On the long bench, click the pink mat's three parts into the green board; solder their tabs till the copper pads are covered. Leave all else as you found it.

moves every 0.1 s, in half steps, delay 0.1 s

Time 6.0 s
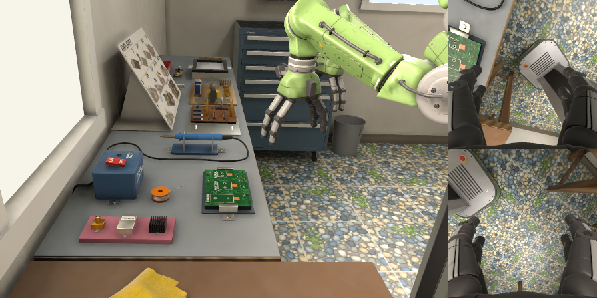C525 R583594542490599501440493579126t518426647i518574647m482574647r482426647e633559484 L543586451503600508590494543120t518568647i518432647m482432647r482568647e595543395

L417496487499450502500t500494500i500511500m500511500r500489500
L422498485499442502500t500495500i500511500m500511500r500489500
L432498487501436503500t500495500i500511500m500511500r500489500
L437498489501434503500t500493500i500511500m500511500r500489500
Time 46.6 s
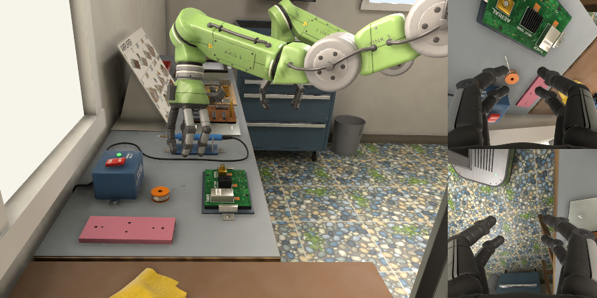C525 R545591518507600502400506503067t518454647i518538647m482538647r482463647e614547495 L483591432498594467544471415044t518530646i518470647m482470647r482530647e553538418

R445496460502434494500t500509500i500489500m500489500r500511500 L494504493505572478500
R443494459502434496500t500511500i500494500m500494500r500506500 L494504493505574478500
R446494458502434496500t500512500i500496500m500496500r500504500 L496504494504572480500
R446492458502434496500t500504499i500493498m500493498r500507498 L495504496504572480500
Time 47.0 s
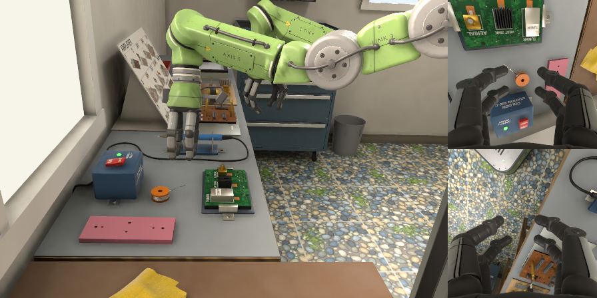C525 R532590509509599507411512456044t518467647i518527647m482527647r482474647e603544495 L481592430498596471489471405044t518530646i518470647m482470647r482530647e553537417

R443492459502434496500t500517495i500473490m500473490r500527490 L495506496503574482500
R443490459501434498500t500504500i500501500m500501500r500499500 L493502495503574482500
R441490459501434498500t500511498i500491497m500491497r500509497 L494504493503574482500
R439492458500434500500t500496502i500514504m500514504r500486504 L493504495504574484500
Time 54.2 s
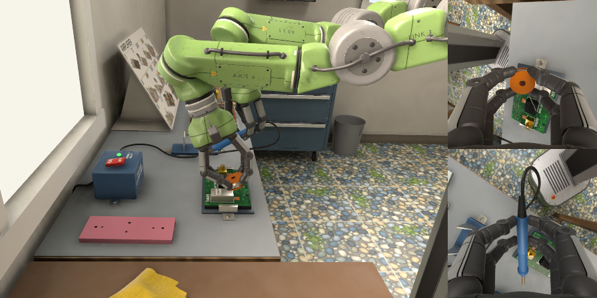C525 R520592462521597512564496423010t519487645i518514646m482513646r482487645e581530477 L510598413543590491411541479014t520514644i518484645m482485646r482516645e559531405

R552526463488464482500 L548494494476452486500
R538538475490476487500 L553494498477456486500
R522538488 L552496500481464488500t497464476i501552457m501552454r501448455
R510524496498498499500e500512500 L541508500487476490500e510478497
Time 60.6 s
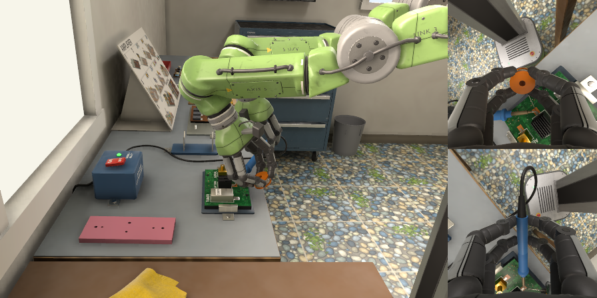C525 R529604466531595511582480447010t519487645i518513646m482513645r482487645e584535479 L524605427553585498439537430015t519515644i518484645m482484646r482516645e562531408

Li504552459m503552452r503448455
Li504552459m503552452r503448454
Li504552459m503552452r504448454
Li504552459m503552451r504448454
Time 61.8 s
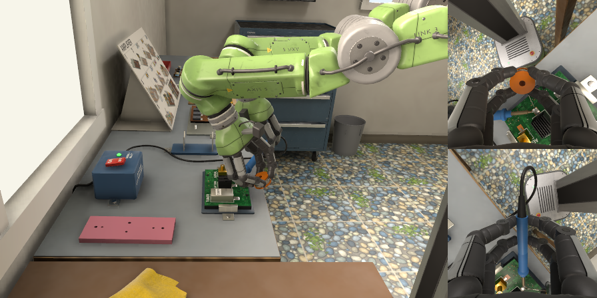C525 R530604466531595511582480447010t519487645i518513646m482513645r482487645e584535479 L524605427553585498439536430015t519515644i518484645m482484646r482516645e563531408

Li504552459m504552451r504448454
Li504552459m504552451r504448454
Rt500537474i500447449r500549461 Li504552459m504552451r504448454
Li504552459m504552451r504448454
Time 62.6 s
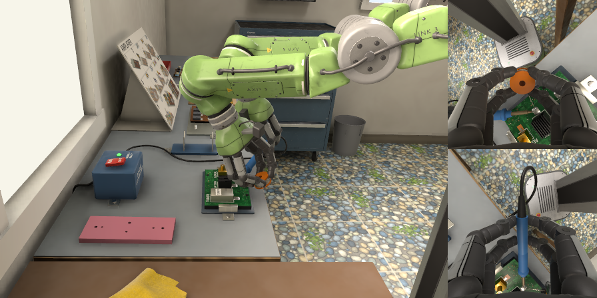C525 R529604466531595511582480447010t519487645i518513646m482513645r482487645e584535479 L524604427553585498439536430015t519515644i518484645m482485646r482516645e563531408

R505486509 L501484535i505551459m504552451r504448454
R503476519 L492494555i505551460m504552451r504448454
R495482543 L489500558i505552459m504552451r504448454
R489494563 L492502546i505552459m504552451r504448453
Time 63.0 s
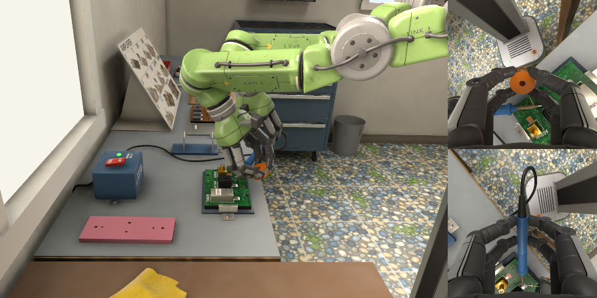C525 R530601469531594512582480447010t519487645i518513646m482512645r482486645e585534480 L523602434553585497439536430015t519515644i518484645m482485646r482516645e561530410

R489502558 L496502526i505551460m504552451r504448454
R492506540 Li505551460m504552451r504448454
R496510516 Li505552459m504552451r504448454
R500514500 Li505552459m504552451r504448454
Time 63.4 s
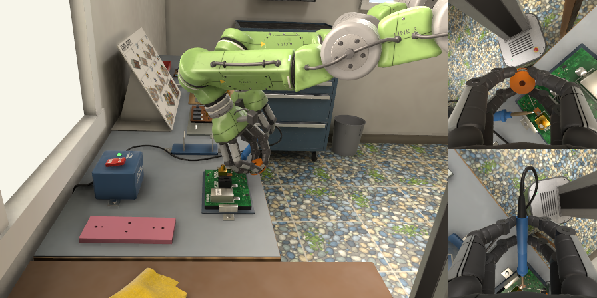C525 R527602479531594512582480447010t519487645i518513645m482513645r482486645e584533484 L522603439553585498439537430015t519515644i518484645m482485646r482516645e558531413

R502510496 L500506500i505552459m504552451r504448454
L497512501i505551459m504552450r504448453
L497510501i505551459m504552450r504448453
Li505551459m504552450r504448453
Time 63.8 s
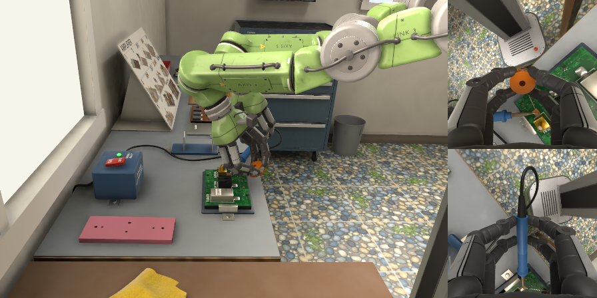C525 R527604479531595511582480447010t519487645i518513646m482513645r482486645e583534484 L522605439553585498439537430015t519515644i518484645m482484646r482516645e558532413

Li505552459m504552450r504448453
Li505552459m504552450r504448453
Li505551459m504552450r505448453
Li505551459m504552450r505448453
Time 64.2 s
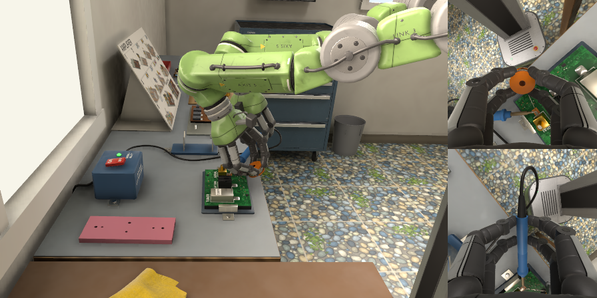C525 R527604479530595511582480447010t519487645i518513646m482513645r482486645e584534484 L521605439553585498439537430015t519515644i518484645m482484646r482516645e558532413

Li505551459m504552450r505448453
Li505551460m504552450r505448454
Li505551460m504552450r505448454
Li505551460m504552450r505448454
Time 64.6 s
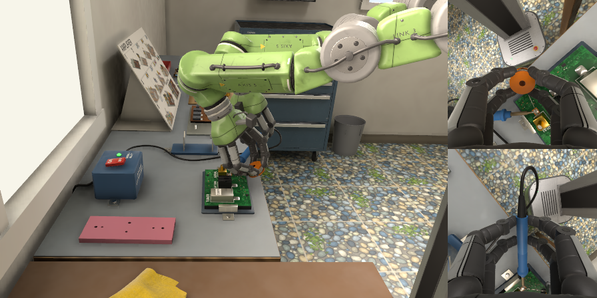C525 R527604479530595511582480447010t519487645i518513646m482513645r482486645e584534484 L521605439553585498439536430015t519515644i518484645m482484646r482516645e558532413

Li505551460m504552450r505448454
Li505551460m504552450r505448454
Li505551460m505552450r505448454
Li505551460m505552450r505448454
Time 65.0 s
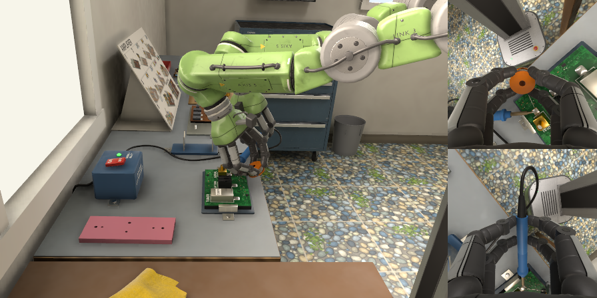C525 R527604479530595511582480447010t519487645i518513646m482513645r482486645e584534484 L521605439553585498439536430015t519515644i518484645m482484646r482516645e558532413

Li505551460m505552450r505448454
Li505551460m505552450r505448453
Li506551460m505552450r505448453
Li506551460m505552450r505448453
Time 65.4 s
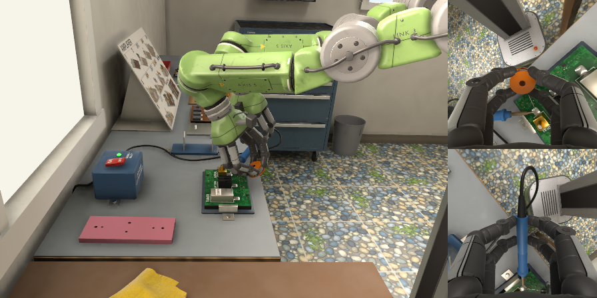C525 R527604479530595511582480447010t519487645i518513646m482513645r482486645e584534484 L521605439553585498439536430015t519515644i518484645m482484646r482516645e558532413

Li506551460m505552450r505448453
Li506551460m505552450r505448453
L502498501i506551460m505552450r505448453
L502480501i506551460m505552450r505448453
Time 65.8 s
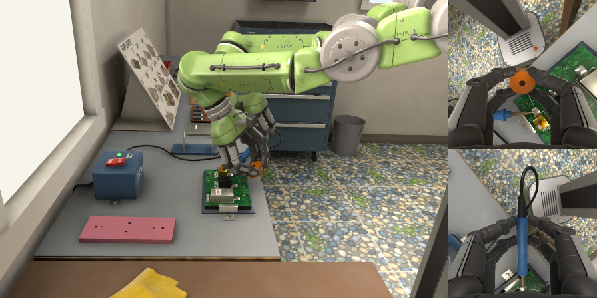C525 R527604479530595511582480447010t519487645i518513646m482513645r482486645e584534484 L521605439553585498439536430015t519515644i518484645m482484646r482516645e558532413

R502496501500500500500 L500460500502502501500i506551460m505552450r505448453
R504478502 L493454497507510505500i506552460m505552450r505448453
R503462503502502501500 L487462495512522507500i506552460m505552450r505448453
R500464511506514507500 L477474493518534509500i506552460m505552450r505448453
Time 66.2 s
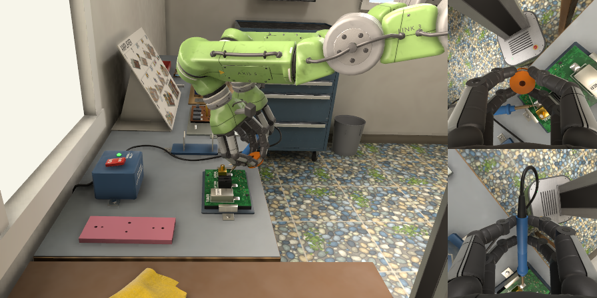C525 R527601479530595511582480447010t519487645i518513645m482513645r482486645e584534484 L520597439551586498434537434015t519515644i518484645m482485646r482516645e559529412

R494474519510528513500 L471488492523546512500i506551460m505552450r505448453
R482488518516542519500 L464498492526554515500i506551460m505552450r505448453
R466498514518554525500 L460502492527558518500i506552460m505552450r505448453
R454502507515558526500 L456506491525562519500i506552460m505552450r505448453
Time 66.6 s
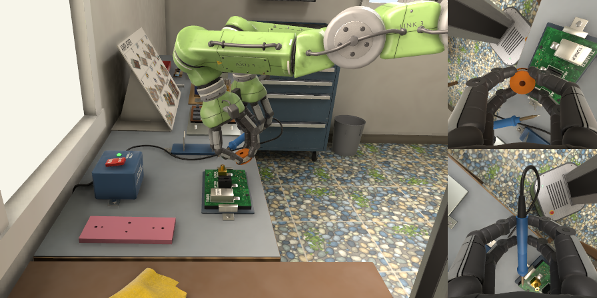C525 R524597482523597513569494428010t519487645i518513645m482513645r482486645e586534485 L513596437542591498413539468015t519515644i518484645m482485646r482516645e558526412

R446502504513556527500 L455508488522564520500i506552460m505552450r505448453
R447502502509548525500 L455510488520562519500i506551460m505552449r505448453e494496498
R451502504506542522500e477492499 L453510487520562519500i506551460m505552449r505448453e496498498
R452502506503536519500 L451508487516562519500i506551460m505552449r505448453e491498496
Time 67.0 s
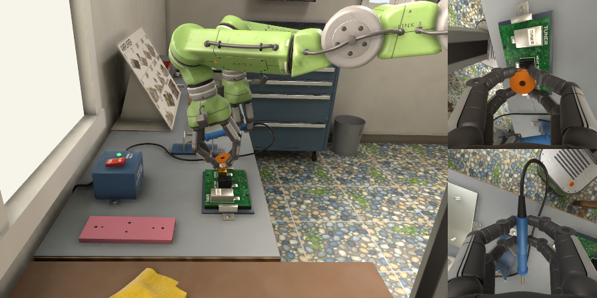C525 R512598483510598515536510407010t519487645i518513645m482513645r482486645e583537485 L502598435528596497406528517015t519515644i518484645m482485646r482516645e557526412

R451500508503530519500 L448508485513562521500i506551460m505552449r505448453
R454504511502526516500 L446512484511562520500i506551460m505552449r505448453
R456504512501522513500 L442510483509562519500i506551460m505552449r505448453
R462514513501516509500 L441512480507562520500i506551460m505552449r505448453
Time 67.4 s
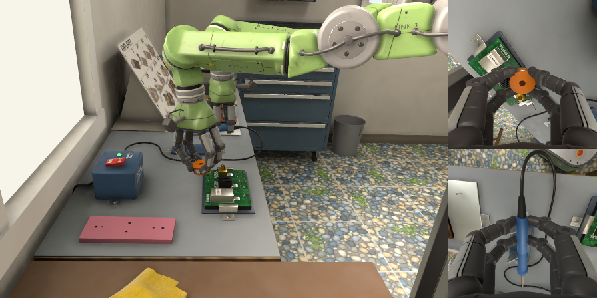C525 R501599485502599516513515402010t519487645i518513645m482513645r482486645e577536485 L490601432513599497421512560015t519515644i518484645m482485646r482516645e555526411

R471520512500510506500 L438514477505558519500i506551460m505552449r505448453
R486522507 L437520474501554518500i506551460m505552449r505448453
R497522503 L440526473499548517500i506551460m505552449r505448453
R502522501499500502500 L454534479499532513500i506551460m505552449r505448453
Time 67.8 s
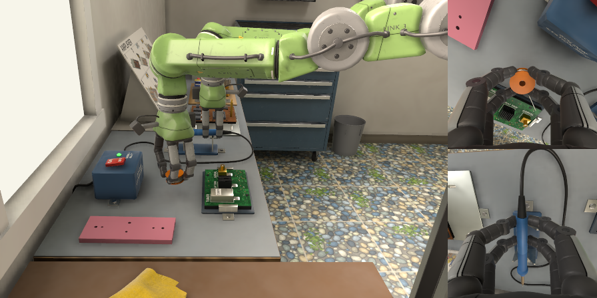C525 R495604487500599516506516401010t519487645i518513645m482513645r482486645e572534485 L475605426500600497452502588015t519515644i518484645m482485646r482516645e550526410

R504520502 L471540486500514506500i506551460m505552449r505448453
L488536493499504502500i506551460m505552449r505448453
R504506502 L499526497i506551460m505552449r505448453
L504514502i506551460m505552449r505448453
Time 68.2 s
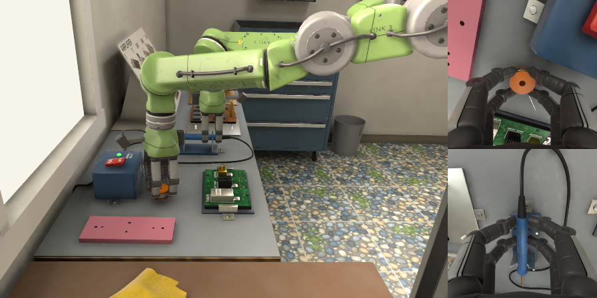C525 R495606487500599515506515401010t519487645i518513645m482513645r482486645e572535485 L469613424496600497462501593015t519515644i518484645m482485646r482516645e545528410

R505504504 Li506551460m505552449r505448453
Li506551460m505552449r505448453
Li506551460m505552448r505448452
Rt499530483i501454465m501456467r501541474 Lt497472485i503543473m502545464r502455467
Rt500511495i500481492m500482492r500516494 Lt499490496i503517494m503519492r503482493
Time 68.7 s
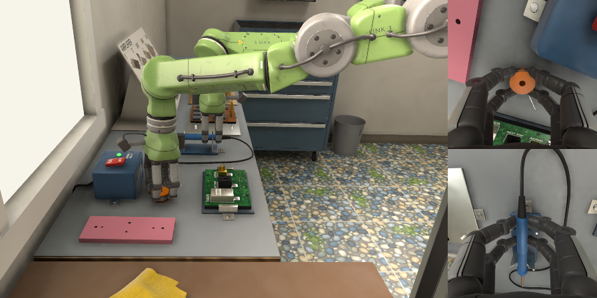C525 R495607487500599515506515401010t519487645i518513645m482513645r482486645e572535485 L469614424495600497462501592015t519515644i518484645m482485646r482516645e545529410

R505502504t500499500i500500501m500500501r500500501 L502498501t500501500i500500501m500499500r500501500
Rt500499500i500501500m500501500r500499500 L502498501t500501500i500499500m500499500r500501500
Rt500499500i500501500m500501500 Lt500501500i500499500m500499500r500501500
Rt500498499i500501499m500501499r500499499 Lt500501500i500499500m500499500r500501500
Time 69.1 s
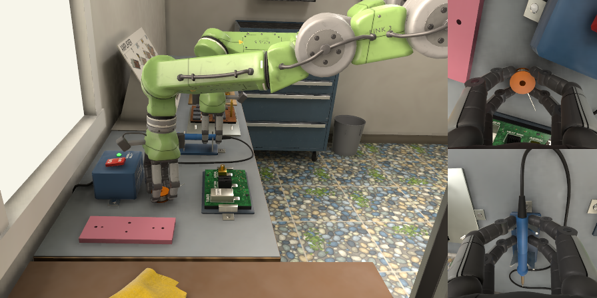C525 R495606487499599515506515401015t519485645i518516647m482515647r482484646e572535485 L469614424495600497462501592020t520517645i518482646m482482647r482518646e545529410

R503498503t500494500i500506500m500506500r500495500 L502496501t499506500i500494500m500493500r500506500
R504484502t500493501i500507500m500508500r500493501 L502484501t499514501i500488500m500486500r500513500
R502470501m500506500 L504470502t499514501i500487500m500487499r500513500
R503460499t500498501m500503500 L504452502501502503500t500506501i500493500m500493500r500507500
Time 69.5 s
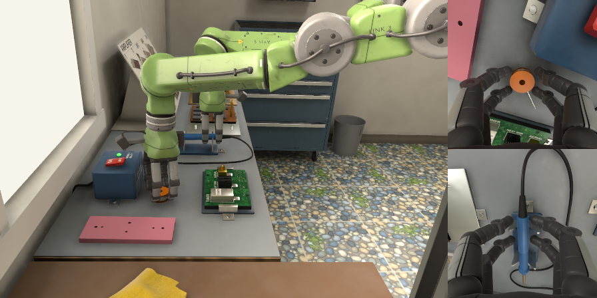C525 R495605487500599515506515401027t519478646i518522646m482522646r482479646e572535485 L469612424495600497462501592038t519527646i518474646m482473647r482527646e545529410

R504452500i500501500 L502438505500504504500m500499500
R504446500 L494432508501510509500r500499500
R504446502 L482432512502520516500
R501464503 L463442517503526525500
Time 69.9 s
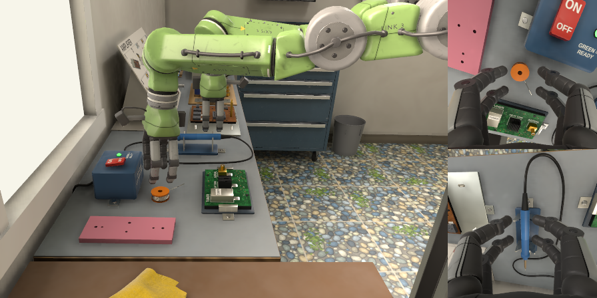C525 R496595487499599515506515401030t519477646i518523646m482523646r482477647e573534485 L468599425490599499467498594045t519530646i518469646m482469646r482531646e549526409

L445458523503530529500
L427468531503530529500e480492507
R502500501 L419472534501526529500
L430482534502520522500
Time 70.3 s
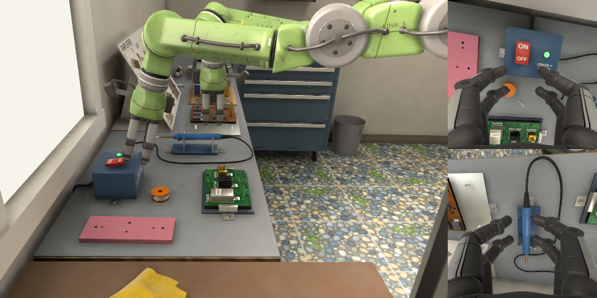C525 R495592487500599515506515401030t519477646i518523646m482523646r482477647e573532485 L454590430471595505489492599045t519530646i518469646m482470646r482530646e549525409

L448492531500512515500
L473506519501506509500
L493518508
L502522501
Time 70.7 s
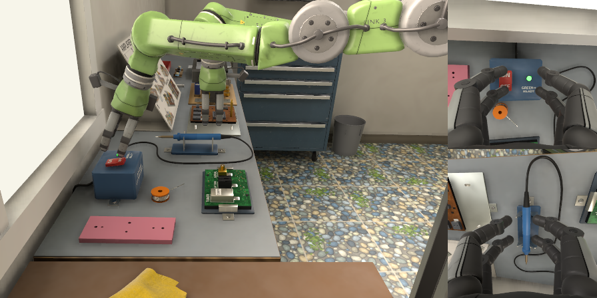C525 R495592487500599515506515401030t519477646i518523646m482523646r482477647e573532485 L444590436463592508498491600045t519530646i518469646m482470646r482530646e543524412

L502520501
L504520502m500499501
hold
Lm500498502
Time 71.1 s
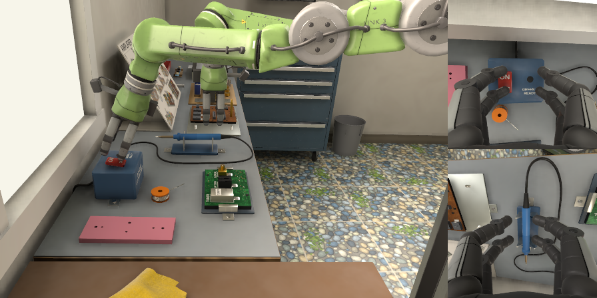C525 R496592487500599515506515401030t519477646i518523646m482523646r482477647e573532485 L444592435462592507498491600045t519530646i518469646m482471645r482530646e542525412

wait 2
Lm500497502
Lm500497502
R498500499 Li500500501m500497503
hold
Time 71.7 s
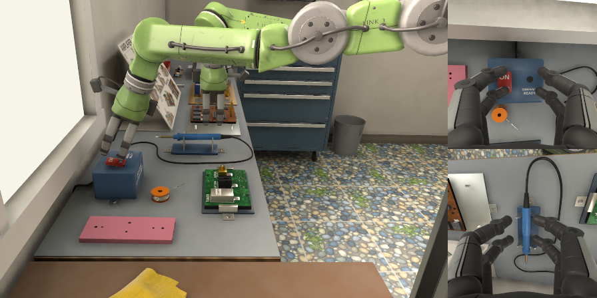C525 R496592487500599515506515401030t519477646i518523646m482523646r482477647e572532485 L444592436462592507498492600045t519530646i518469646m482470645r482530646e542525412

hold
hold
R527482502503500499500 L503488499
R558462502503498497500 L507464499500500500500m500497502
R590444502 L531450493
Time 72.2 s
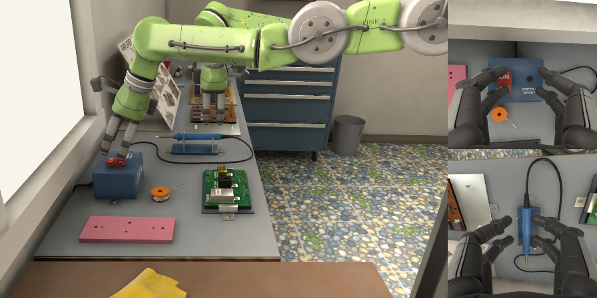C525 R497591487500599516506516401030t519477646i518523646m482523646r482477647e574532485 L444592436463593507498492600045t519530646i518469647m482469648r482530646e542524412

R607432503500500500500 L562452486m500501499
R599438502497502501500 L591454479m500502498
R571454501 L602450477
R536478502e523484503 L586460481e548504487
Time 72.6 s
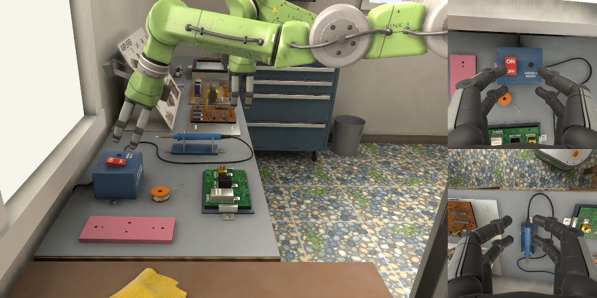C525 R516578488499599516506516401030t519477646i518523646m482523646r482477647e591535487 L455582433462592507498491600045t519530646i518469647m482469647r482530646e554525409

Re506486502 L557474487e526504494
L527490492
hold
L504498500
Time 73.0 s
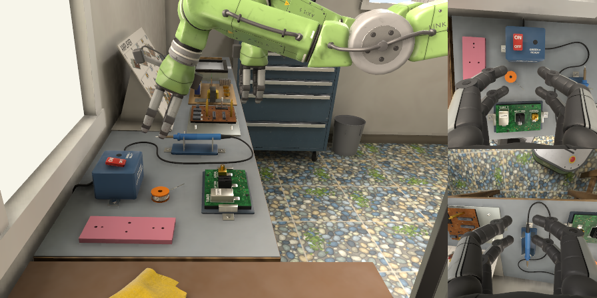C525 R520576488500599516506516401030t519477646i518523646m482523646r482477647e594533487 L468576430462592507498492600045t519530646i518469647m482470646r482530646e566527406

hold
hold
hold
R504498500
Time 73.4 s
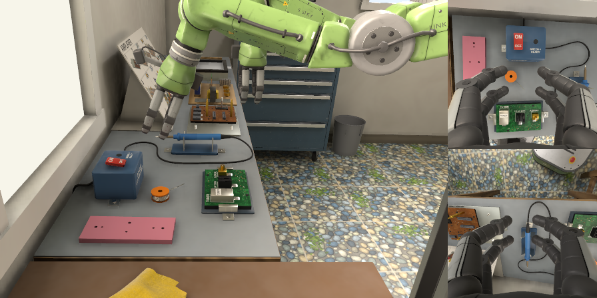C525 R520576488500599516506516401030t519477646i518523646m482523646r482477647e594533487 L468576430462592507498492600045t519530646i518469647m482470646r482530646e566527406

R504500500 L503500499
hold
hold
hold
